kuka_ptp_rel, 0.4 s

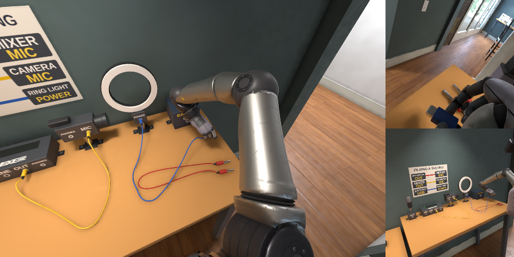R joints 128 43 19 80 125 103 25, 396 -386 66, -11 -35 -93, -99 16 6, 6, tips 15 25 90, 15 50 92, 6 38 52, -9 36 46. Torso joints 715. Base. Head -40 46. Camera 113 -54 550, 53 -45 -72, -64 -77 0

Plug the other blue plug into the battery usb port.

PTP_REL {A1 8.94, A2 3.34, A3 -4.50, A4 12.03, A5 -14.39, A6 -5.62, A7 -14.71}
GRIP(0.0)
